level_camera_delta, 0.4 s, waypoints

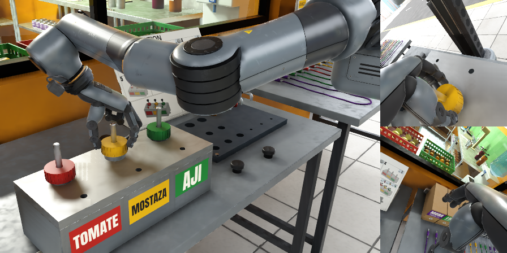R 348 77 1352, 0 100 -1, -49 1 87, 96, tips 17 -13 122, 29 106 123, 6 107 125, -18 107 121. L -152 383 727, 1 100 0, -96 1 -29, 49, tips 16 -12 124, 26 -78 125, 6 -78 125, -14 -42 57. Base. Camera 543, 1 43 90, 100 -3 0

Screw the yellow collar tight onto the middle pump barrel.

R501500500r500500500 L501500500500481500505t500503500i500497500m500497500r500501500 B500500500
